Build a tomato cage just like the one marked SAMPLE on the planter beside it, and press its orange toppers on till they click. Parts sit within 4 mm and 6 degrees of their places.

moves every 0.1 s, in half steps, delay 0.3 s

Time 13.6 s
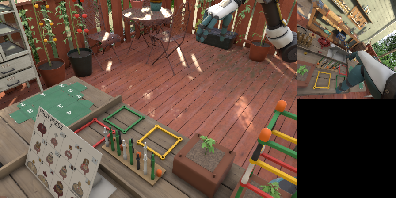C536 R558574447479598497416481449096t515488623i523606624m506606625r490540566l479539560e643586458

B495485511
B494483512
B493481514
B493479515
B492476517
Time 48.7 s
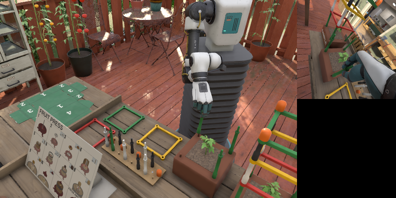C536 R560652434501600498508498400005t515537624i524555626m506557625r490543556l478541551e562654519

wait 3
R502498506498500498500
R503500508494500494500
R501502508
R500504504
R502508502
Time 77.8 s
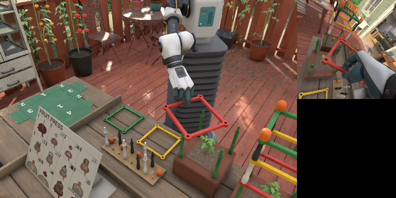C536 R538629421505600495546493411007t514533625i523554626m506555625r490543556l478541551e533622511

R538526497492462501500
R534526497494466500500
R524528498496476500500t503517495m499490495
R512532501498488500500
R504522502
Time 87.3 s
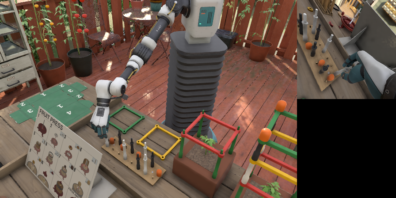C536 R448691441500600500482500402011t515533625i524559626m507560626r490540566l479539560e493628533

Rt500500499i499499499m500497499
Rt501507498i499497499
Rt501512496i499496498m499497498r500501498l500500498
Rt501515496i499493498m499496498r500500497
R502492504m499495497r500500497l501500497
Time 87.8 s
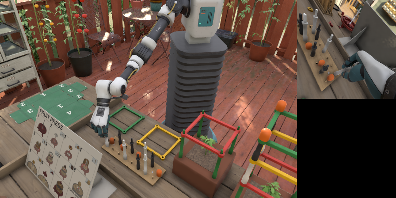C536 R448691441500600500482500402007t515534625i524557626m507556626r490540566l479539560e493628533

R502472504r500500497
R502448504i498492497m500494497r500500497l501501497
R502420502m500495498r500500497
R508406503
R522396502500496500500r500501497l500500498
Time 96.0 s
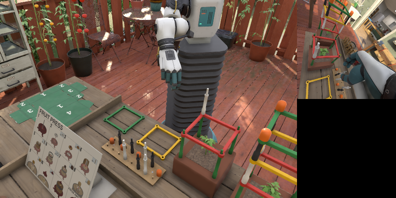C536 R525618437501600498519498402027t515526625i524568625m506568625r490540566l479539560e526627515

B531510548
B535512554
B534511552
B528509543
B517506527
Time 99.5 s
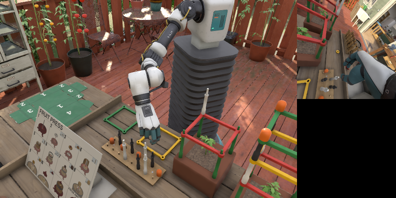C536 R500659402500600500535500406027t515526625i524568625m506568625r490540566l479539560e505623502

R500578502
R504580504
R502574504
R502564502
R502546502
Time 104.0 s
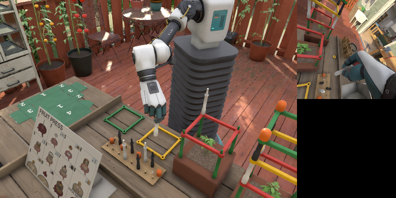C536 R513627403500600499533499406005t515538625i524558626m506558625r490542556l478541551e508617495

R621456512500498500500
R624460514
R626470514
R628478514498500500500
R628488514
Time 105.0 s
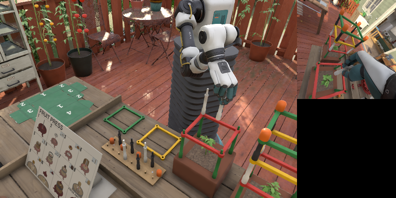C536 R571614407500600498534498406005t515538625i524558625m506558625r490543556l478541551e560623485

R553542508498500498500
R524542504
R506528502
R502510502500500500500
hold
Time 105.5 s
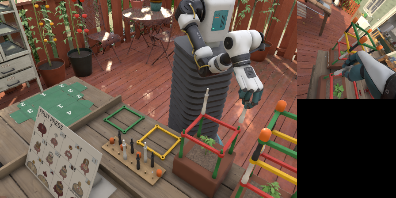C536 R590623409501600497534497406005t515538625i524558625m506558625r490543556l478541551e575626491

R502498504
hold
hold
hold
hold
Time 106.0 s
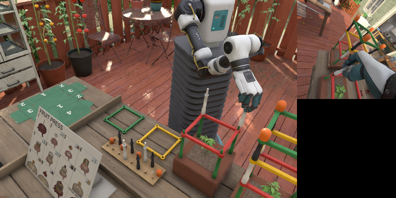C536 R590624409501600498534497406005t515538625i524558625m506558625r490543556l478541551e575627492

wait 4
R500500504
R498504506
R498506506
R500504506
R500508504
R502512502
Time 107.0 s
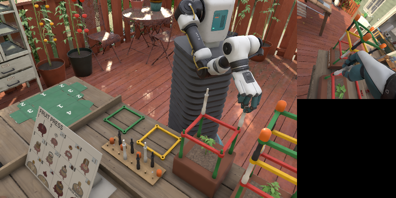C536 R589625409501600498534497406005t515538625i524558625m506558625r490543556l478541551e574628493

R502514502
R502512502
R500514504
R500512504
R500508504
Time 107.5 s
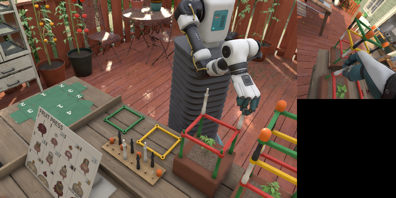C536 R589629409501600498534497406005t515538625i524558625m506558625r490543556l478541551e574630494

R502500502
hold
hold
hold
Rt501506498i499497499m500497499
Rt501500500i500500501m500499500
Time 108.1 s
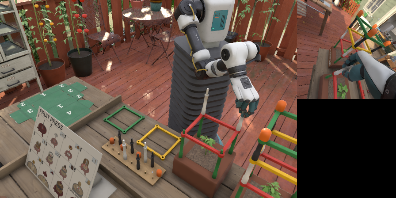C536 R589631409501600497534497406006t515537625i524559626m506558625r490543556l478541551e573631495

Rt500498500i500502500m500502500
Rt500496500i500504500m500505500
Rt500489500i500511499m500511500r500499502l500499501
Rm500511500r500497503l501497503
Ri500505500m500505500r500498506l501498505
Rr500499504
R502486504t500500499i500499500l500500502
R502466504r500500502l500500502
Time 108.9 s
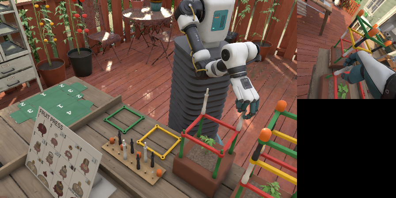C536 R589631409501600498534498406027t515526625i524569625m506569625r490541558l478539553e573631495

R502442502r500500502
R500430502r500500502
R494426502r500500502l501500502
R484428505r500500502
R458454507500504500500r500500502
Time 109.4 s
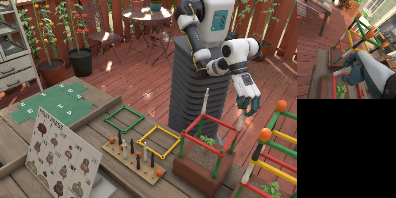C536 R589623409501600497534497406027t515526624i524568625m506568625r490540563l478539557e575627492

R429498510500506500500l500500501
R402538510502508500500
R393556511502508500500
R391560511502510500500
R395560512500510500500
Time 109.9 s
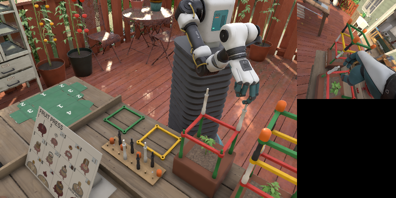C536 R580616410501600497532497405027t515526624i524568625m506568625r490540566l479539559e565626488

R397558512500510500500
R397558512500508502500
R395560512500508502500
R394560510502508500500
R394560510500510500500
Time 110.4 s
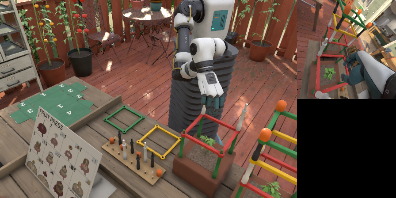C536 R554631412501600498524498403027t515526624i524568625m506568625r490540566l479539560e536636496

R394558510500510500500
R395560512500508500500
R395558512500508500500
R395560512500508500500
R396560510500510500500
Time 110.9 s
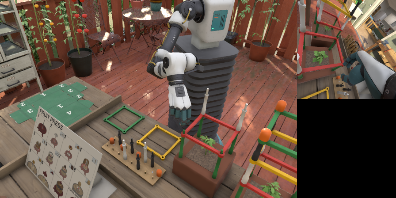C536 R525647415500600499517499401027t515526624i524568625m506568625r490540566l479539560e506633510

R404566510500508500500
R420574508500508500500
R444582506
R468584505
R486586503500502502500
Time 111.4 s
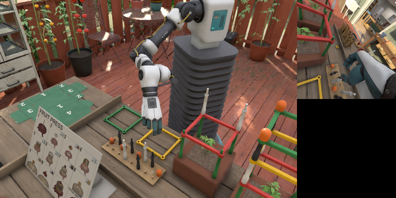C536 R503662417500600500511500401027t515526624i524568625m506568625r490540566l479539560e490624521

R496586502
R502576502
R502562502
R502540502
R502518502
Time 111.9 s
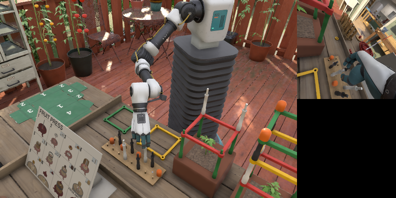C536 R497683417500600500508500400027t515526624i524568625m506568625r490540566l479539560e497633522

hold
hold
R502496502
hold
hold
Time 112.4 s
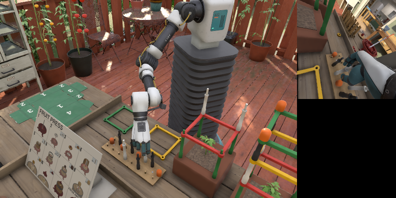C536 R497690417500600500508500400027t515526624i524568625m506568625r490540566l479539560e500635521

Rt500503500i500496500m500495500
hold
Ri500496500m500495500
Rt500503500i500496500m500495500
Ri500496500m500495500
Rt500503500i500495500m500495500
Rt500503500i500495500m500495500
Ri500495500m500495500
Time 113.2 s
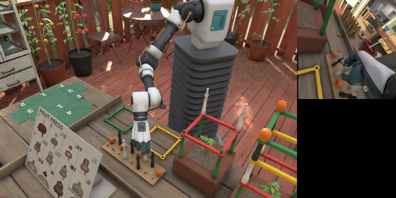C536 R497690417500600500508500400017t515530624i524562625m506561625r490540566l479539560e500636521

Rt500503501i500495500m500495500
Rt500503501i499495500m500495500
Rt500501500i499499500m500499500
Rt500505498i499498499m500498498r500500499l500500499
Rt501510496i499496498m500497497r500500497l501500497
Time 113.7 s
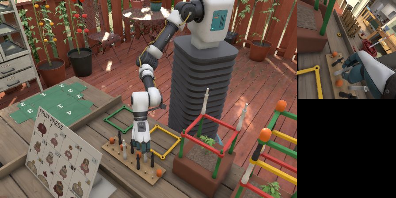C536 R497690417500600500508500400007t515532625i524556626m506554626r490540566l479539560e500635521

Rt501512496i499495498m500496497
R502486502t501510497r500500497l501501497
R502466502t501511497i499493498m500495498r500500497l501501497
R500440502
R500418502r500500497l500500498
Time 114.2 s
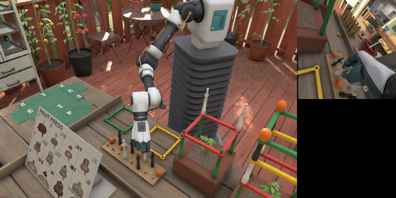C536 R497690417500600500508500400005t515534624i524556626m506553625r490540563l479539557e500635522

R502404500
R504400500r500501497l500500498
R512400497
R521398490
R537398481r499501498l500501499
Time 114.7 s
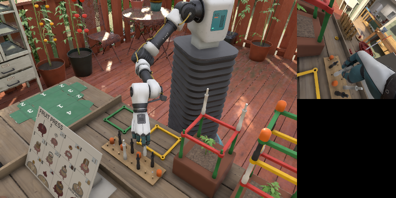C536 R497674417500600500508500400005t515534624i525555626m506553625r490540559l479540554e491627522

R554406472
R567412465
R577416460t502511497r500502499l500501499
R581416457
R581418457498500500500
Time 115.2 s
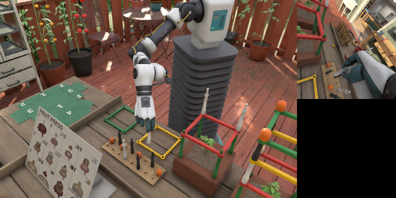C536 R504652413500600500508500400005t515534624i525555626m506553625r490542556l478541551e495624513

R581424457
R583428457
R589434455
R592438452498498500500
R596448452
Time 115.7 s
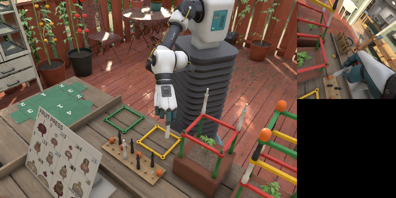C536 R523633402500600499508499400005t515534624i525555626m506553625r490543556l478541551e521626493

R598456450
R600462448
R600466448
R592478452496500500500
R581500459
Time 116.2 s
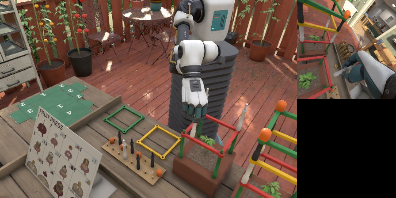C536 R548620388500600499509499400005t515534624i525555626m506553625r490543556l478542551e547615480

R558520471
R531532485
R510528497
R500516502
hold
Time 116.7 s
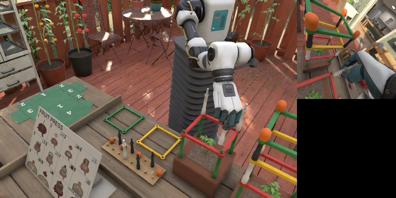C536 R564622379500600498509498400005t515534624i525555626m506553625r490543556l478542551e561606477

hold
R502496504
hold
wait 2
R500498504500500498500
R498500504500500494500t503511497i498493497m499496499
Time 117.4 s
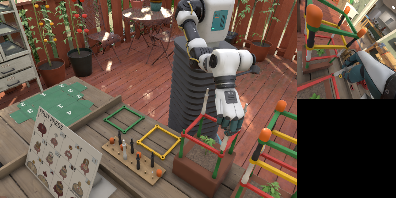C536 R564624379500600497509497400005t515534624i525555626m506553625r490543556l478542551e561608478

R498502504
R498502504
R502508504
R502512504
R502514504
R502514504
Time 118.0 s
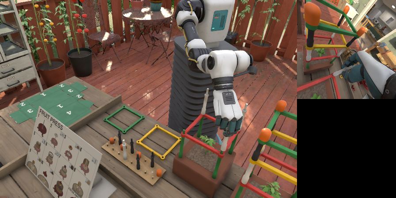C536 R564626379503600497509497400004t516535624i525555626m506552625r490543556l478542551e559609478

R502512502
R502510502
R500506504
R500502504
hold
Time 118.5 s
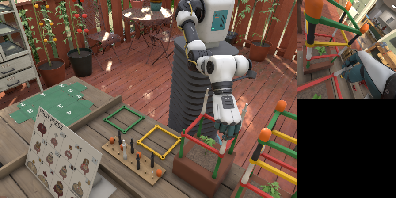C536 R564630379503600497509497400004t516535624i525555626m506552625r490543556l478542551e559611479

hold
R502498504
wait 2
Rt501505498i499496498m500499499
Rt501500500i500500501m500500501
Rt500498500i500502500m500502500
Rt500496500i500504500m500504500
Rt500490500i500512499m500515499r500499502l500499501
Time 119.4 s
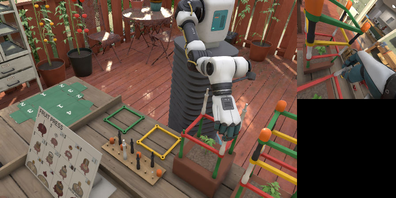C536 R564631379503600497509497400005t516534624i525556626m506553625r490543556l478542551e559611479

Rt499490500i499512499m500516500r500496504l501498505
Rt499496500i499507500m500510500r500499505l500499504
Rr500499503l501498504
R500484504m501500500r500501504l501499504
R500464504l501500504
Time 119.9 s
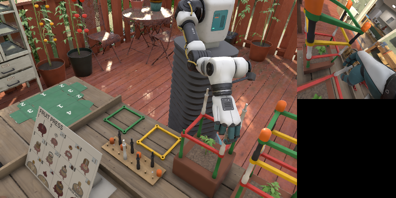C536 R564631379503600497509497400029t515524624i524569625m506568625r490541560l478540555e559612479

R500442502r500501503
R502430502r500500502
R496428506500502500500l500500501
R489426511r500499501
R466452521500506500500r500499501
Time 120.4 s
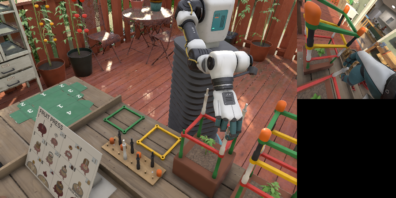C536 R564621379503600497509497400028t515525624i524568626m507568625r490542564l479539559e560607477

R436496533500512502500
R411540543500516502500r500499501
R401558546502516500500
R403560546502516500500
R408560548502516500500
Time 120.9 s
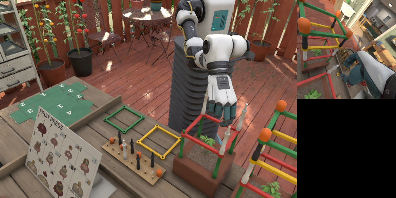C536 R551618385502600497500497400028t515525624i524568626m507568625r490540566l479539560e553610478

R409560547500516502500
R408558548500516502500
R406558548502516502500
R404560548502516500500
R403562546502516500500
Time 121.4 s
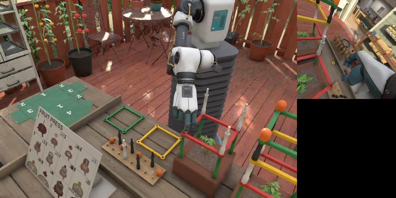C536 R528634396501600497487497401028t515525624i524568626m507568625r490540566l479539560e533626489

R406562548502516500500
R406560548502516500500
R406560548500516502500
R406560548500516502500
R406560548500516502500
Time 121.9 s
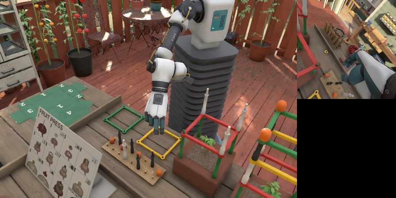C536 R507648406501600499475499403028t515525624i524568626m507568625r490540566l479539560e509630504

R405558546502516500500
R405560546502516500500
R415562541500514500500
R429566536500512502500
R450568526500508502500
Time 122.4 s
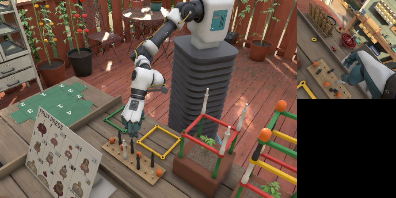C536 R482664417500600500462500408028t515525624i524568626m507568625r490540566l479539560e490624520

R475566514
R493564507500502500500
R502560502
R504556502
R504548502
